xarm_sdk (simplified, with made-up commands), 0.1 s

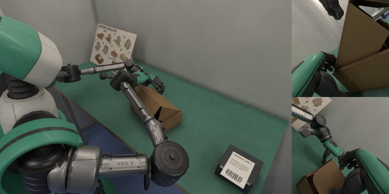R 486 60 162, 26 15 -95, 81 50 30, 66, tips 15 6 125, 21 87 125, 4 87 125, -12 88 122, -28 89 109. L 608 108 47, 16 -47 -87, -30 81 -50, 70, tips 15 -5 125, 21 -89 126, 4 -89 125, -13 -90 122, -27 -90 109. Base. Camera 155 -539 668, 40 66 -63, 83 -55 -5
right.set_servo_cartesian([486.1, 60.3, 161.9, 162.4, 0.6, 121.5])
right.set_gripper_position(588)
right.move_thumb(15.1, 5.8, 124.5)
right.move_index(20.8, 87.0, 125.5)
right.move_middle(4.3, 87.5, 125.1)
right.move_ring(-12.5, 87.9, 121.9)
right.move_little(-27.9, 89.4, 108.6)
left.set_servo_cartesian([607.7, 107.6, 47.3, -150.3, -0.4, -160.0])
left.set_gripper_position(617)
left.move_thumb(14.9, -4.5, 124.7)
left.move_index(20.8, -89.1, 125.5)
left.move_middle(4.2, -89.2, 125.2)
left.move_ring(-12.7, -89.9, 122.1)
left.move_little(-27.2, -89.9, 109.0)
base.move(0.0, 0.0, 0.0)

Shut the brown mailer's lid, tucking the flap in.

right.set_servo_cartesian([490.8, 59.2, 145.9, 158.4, 0.5, 121.4])
right.set_gripper_position(579)
right.move_thumb(15.0, 6.6, 124.6)
right.move_index(20.7, 86.3, 125.5)
right.move_middle(4.3, 87.6, 125.1)
right.move_ring(-12.4, 88.1, 121.9)
right.move_little(-27.9, 89.5, 108.6)
left.set_servo_cartesian([607.9, 107.7, 47.0, -150.3, -0.4, -160.0])
left.set_gripper_position(616)
left.move_thumb(14.9, -4.9, 124.7)
left.move_index(20.7, -88.9, 125.6)
left.move_middle(4.2, -89.4, 125.2)
left.move_ring(-12.6, -89.6, 122.1)
left.move_little(-27.4, -90.8, 108.8)
base.move(0.0, 0.2, 0.0)
